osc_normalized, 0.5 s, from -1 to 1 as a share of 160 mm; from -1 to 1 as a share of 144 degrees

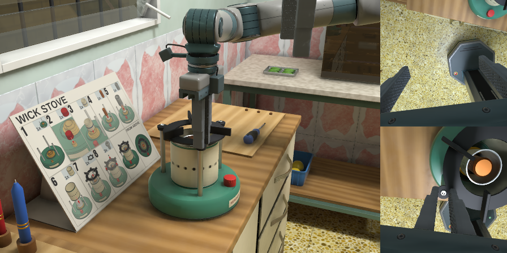R 590 94 1051, 0 0 -100, -41 -91 0, 20. L 434 274 1319, 0 0 -100, 0 -100 0, 128. Base. Camera 563 993 1455, 5 -92 -38, -100 -6 0

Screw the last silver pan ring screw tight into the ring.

[0.003, 0.002, -0.001, -0.001, 0.001, 0.421, 0.69, 0.001, -0.001, 0.000, 0.000, 0.000, 0.000, -1.00, 0.001, 0.000, 0.000]
